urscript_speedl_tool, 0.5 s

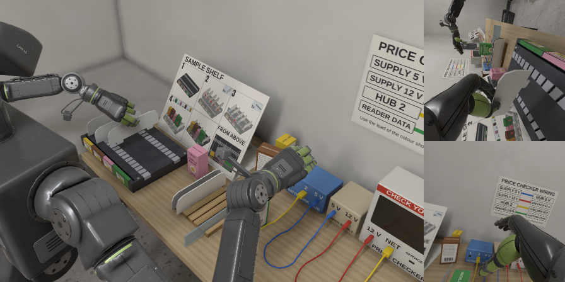R 174 625 718, 19 73 66, 75 -54 38, 96, tips 15 -12 123, 21 106 124, 4 106 125, -13 107 122, -28 104 102. L -261 740 1080, 57 70 43, -64 5 77, 0, tips 15 -39 124, 23 -52 126, 6 -53 125, -10 -43 56, -22 -42 51. Base. Camera 887, 0 61 80, 100 0 0

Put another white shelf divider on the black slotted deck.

speedl(in_tool([0.000, 0.000, 0.001, 0.00, 0.00, 0.00]), a=5) # right
rq_move(0) # right
set_thumb([0.000, 0.000, 0.000]) # right
set_index([0.000, 0.000, 0.000]) # right
set_middle([0.000, 0.000, 0.000]) # right
set_ring([0.000, 0.000, 0.000]) # right
set_little([0.000, 0.000, 0.000]) # right
speedl(in_tool([0.050, 0.051, 0.043, 0.02, 0.00, 0.01]), a=5) # left
rq_move(255) # left
set_thumb([0.000, 0.000, 0.000]) # left
set_index([0.000, 0.000, 0.000]) # left
set_middle([0.000, 0.000, 0.000]) # left
set_ring([0.000, 0.000, 0.000]) # left
set_little([0.000, 0.000, 0.000]) # left
set_base([0.000, 0.000, 0.000])
